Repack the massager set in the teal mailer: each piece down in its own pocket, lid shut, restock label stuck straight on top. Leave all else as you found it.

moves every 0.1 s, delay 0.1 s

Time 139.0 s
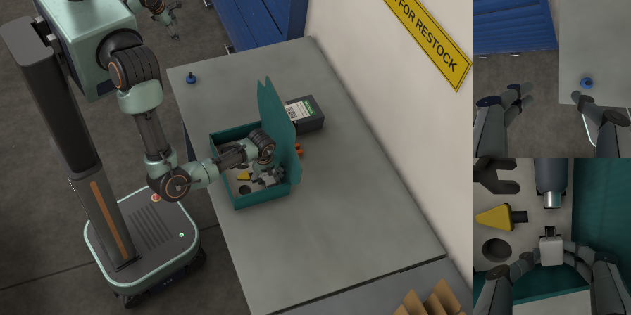C555 R530854476517598507593482533031t500476645i512524646m488523647e455780429 L442817625530591528527520406058t500538645i512463647m488463647e356786574

R499503500
R499503500
R499502499
hold
hold
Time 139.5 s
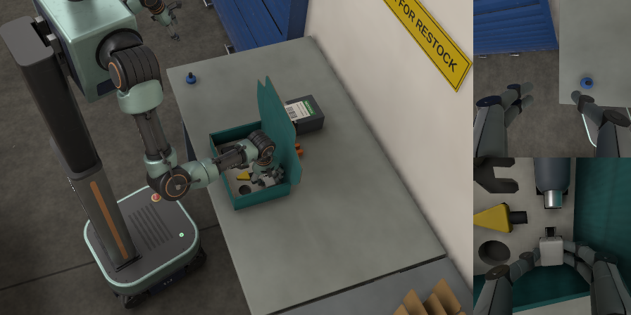C555 R529856476517598507593482532031t500476645i512524646m488523647e454781430 L442817625530591528527520406058t500538645i512463647m488463647e356786574

Rt500514495i500489497m500489497
Rt500507498i500495499m500495499
Rt500499500i500501500m500501500
Rt500498500i500502500m500502500
Rt500497500i500503500m500503500
R499499500i500503500
Rt500498500i500502500
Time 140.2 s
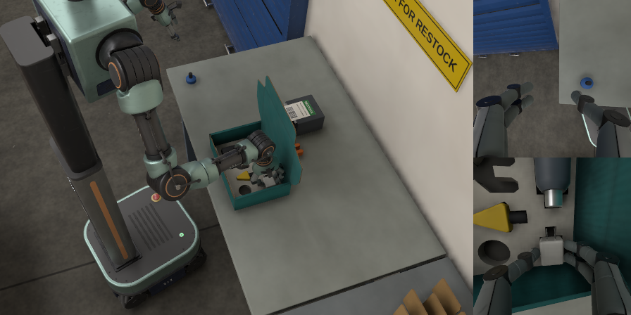C555 R529856476517598507593482533036t500473645i512526647m488526647e454781429 L442817625530591528527520406058t500538645i512463647m488463647e356786574

hold
Lt500501500i500498500m500498500
R498493499t500499500 L492499505502499500500t500510500i500490500m500490500
R495484499 L481498512505497500500t500516500i500484500m500484500
R492478502500497496500m500501500 L471497520502495501500
R489477507500494490500 L463497526496493504500t500508500
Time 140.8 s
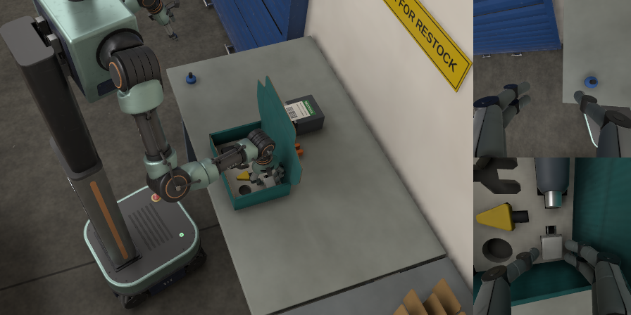C555 R529853476517598507593482532039t500471645i512528647m488527647e454780427 L438817627529590532529523407073t500546646i512455647m488455647e351784576

R486478513500491488500 L461497529491492506500
R483480518499488489500 L463498529485493508500
R482481520498486490500 L466497529481493509500
R479479523497483492500 L468496528479494510500
R475475527496479494500 L467496527477495510500
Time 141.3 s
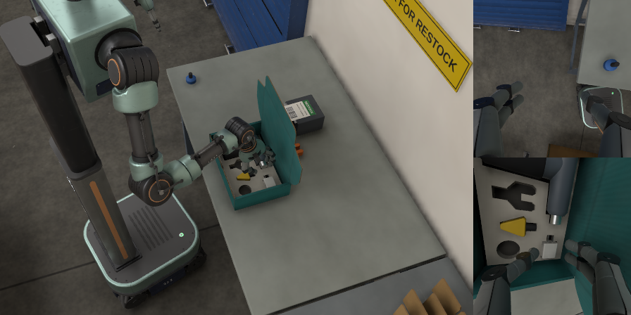C555 R521842483533594511580466549040t500471645i512528647m488528647e442780425 L418816642514598516540509409089t500554646i512447647m488447647e335760609

R475475527496479497500 L472496522480497508500
R477477524496481501500 L478496516484498506500
R483483518497487503500 L488498507491499503500
R489488513498492504500 L496498501
R494493506499496503500 L499498498500501501500
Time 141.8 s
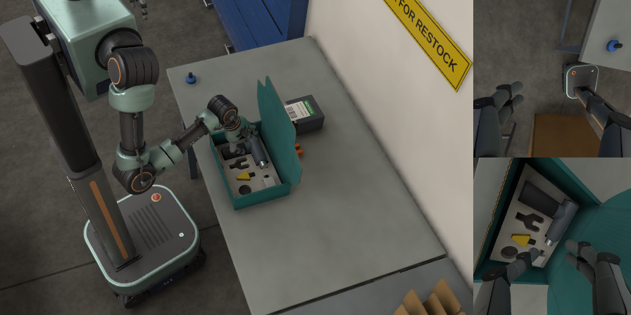C555 R509830497532593516557468575040t500471645i512528647m488528647e429785438 L405815653501599484545485412089t500554646i512447647m488447647e338751619

R498497501500498502500
L500499498
hold
hold
hold
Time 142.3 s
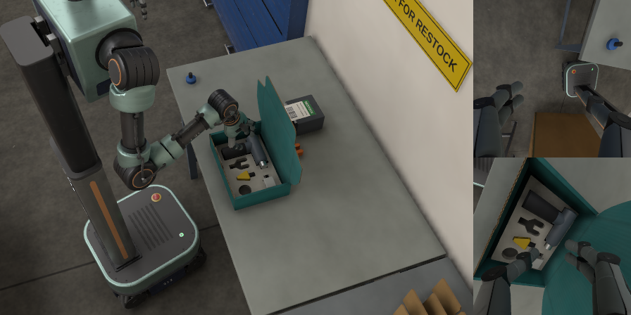C555 R508828499528595516555470578040t500471645i512528647m488528647e430786441 L405815652500599484545485412089t500554646i512447647m488447647e339752619

hold
R501500498
hold
hold
hold
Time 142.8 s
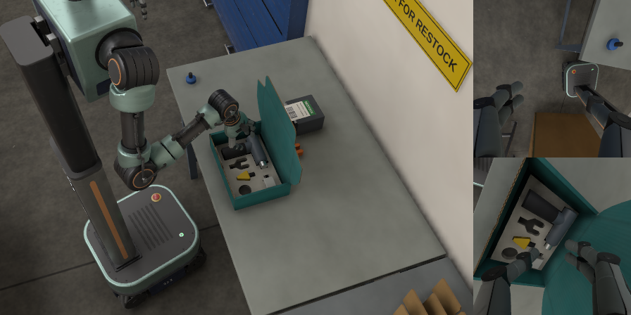C555 R508828499528595516555470578040t500471645i512528647m488528647e430786441 L405815652500599484545485412089t500554646i512447647m488447647e339752619

B500500498
B501501494
B502501488
B503501481
B504502475
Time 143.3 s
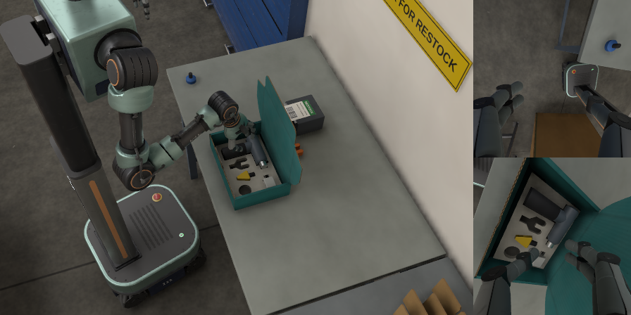C555 R508828497529595515557470577040t500471645i512528647m488528647e429786441 L409815653500599484542485411089t500554646i512447647m488447647e341752620

B506503469
B507503463
B507503457
B507503452
B508504448
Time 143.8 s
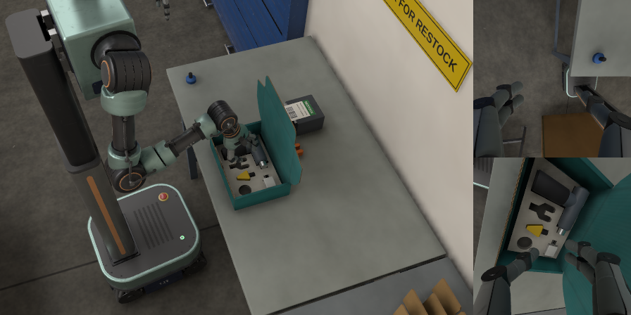C555 R509828484531595511567470568040t500471645i512528647m488528647e423786439 L432815652497599484530485406089t500554646i512447647m488447647e358752628

B510504442
B511505437
B511505433
B511505431
B512505427
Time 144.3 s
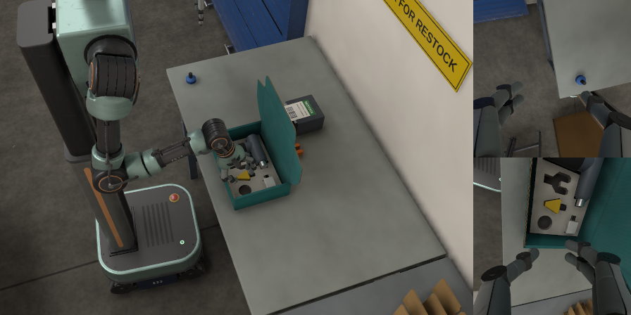C555 R505828462532595504581470550040t500471645i512528647m488528647e412786439 L470815643494599485507485401089t500554646i512447647m488447647e391752637

B513505424
B514506421
B514506418
B514506417
B514505417
